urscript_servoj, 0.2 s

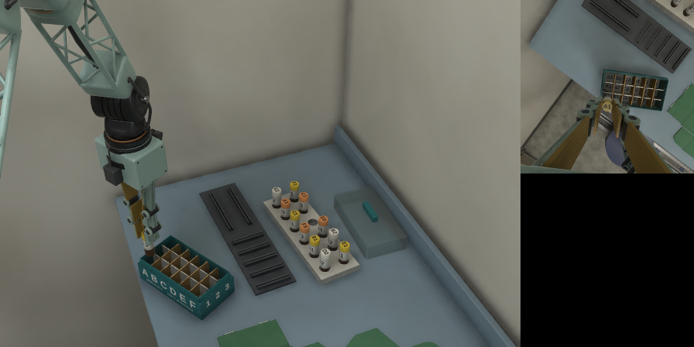R joints 34 35 117 0 28 26, 583 -380 151, 0 0 -100, -87 -49 0, 22. Torso joints 152. Base. Camera -511 -268 1165, 73 -25 -63, -35 -94 -3
servoj([0.6007, 0.6173, 2.0390, -0.0066, 0.4874, 0.4606])
rq_move(223)
set_torso([0.152])
set_base([0.000, 0.000, 0.0000])

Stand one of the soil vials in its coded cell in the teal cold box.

servoj([0.6003, 0.6525, 2.0484, -0.0091, 0.4418, 0.4634])
rq_move(228)
set_base([0.000, 0.000, -0.0001])
